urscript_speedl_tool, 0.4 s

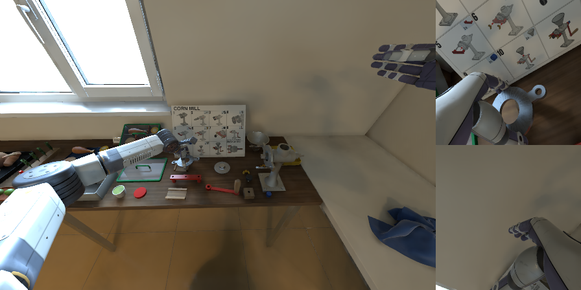R 356 49 358, -79 2 62, 62 4 79, 96, tips 15 -12 123, 21 106 124, 4 106 125, -13 107 122, -28 104 102. L -169 560 537, 12 99 -10, 6 -11 -99, 83, tips 16 1 125, 24 -97 127, 6 -97 125, -10 -40 57, -21 -40 52. Head -2 40. Camera 621, 0 64 77, 100 0 0

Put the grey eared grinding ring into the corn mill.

speedl(in_tool([0.000, 0.000, 0.000, 0.00, 0.00, 0.00]), a=5) # right
rq_move(0) # right
set_thumb([0.000, 0.000, 0.000]) # right
set_index([0.000, 0.000, 0.000]) # right
set_middle([0.000, 0.000, 0.000]) # right
set_ring([0.000, 0.000, 0.000]) # right
set_little([0.000, 0.000, 0.000]) # right
speedl(in_tool([0.098, 0.048, -0.028, -0.38, 0.41, -0.42]), a=5) # left
rq_move(74) # left
set_thumb([0.000, 0.000, 0.000]) # left
set_index([0.000, 0.000, 0.000]) # left
set_middle([0.000, 0.000, 0.000]) # left
set_ring([0.000, -0.002, -0.003]) # left
set_little([-0.001, -0.002, -0.003]) # left
set_head([0.00, 0.00])
